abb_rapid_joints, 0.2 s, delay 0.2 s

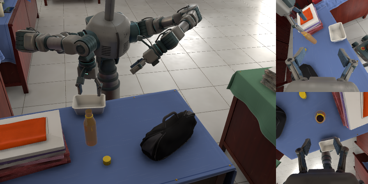R joints 143 50 -113 91 -64 99 -107, 523 -309 246, -1 0 -100, -58 -82 0, 70. L joints 135 24 -110 92 -16 49 -88, 491 -91 277, -17 -79 -59, -81 45 -37, 96. Torso joints 185. Base. Camera 1418 -605 922, -70 42 -59, 49 87 3
T_ROB_R: MoveAbsJ [143.3,49.9,-113.4,91.2,-64.4,98.8,-106.8], vmax, fine, tool0;
T_ROB_R: g_MoveTo 70.0;
T_ROB_L: MoveAbsJ [135.2,24.0,-109.8,91.6,-16.0,48.5,-88.4], vmax, fine, tool0;
T_ROB_L: g_MoveTo 96.0;
Set_torso [185.4];
Set_base [0.0,0.0,0.0];

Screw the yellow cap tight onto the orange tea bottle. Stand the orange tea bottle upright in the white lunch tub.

T_ROB_R: MoveAbsJ [133.9,38.8,-115.2,69.1,-66.3,93.6,-107.5], vmax, fine, tool0;
T_ROB_L: MoveAbsJ [117.7,23.6,-105.9,99.8,-7.4,15.7,-89.4], vmax, fine, tool0;
Set_torso [183.8];
Set_base [0.1,0.0,0.0];
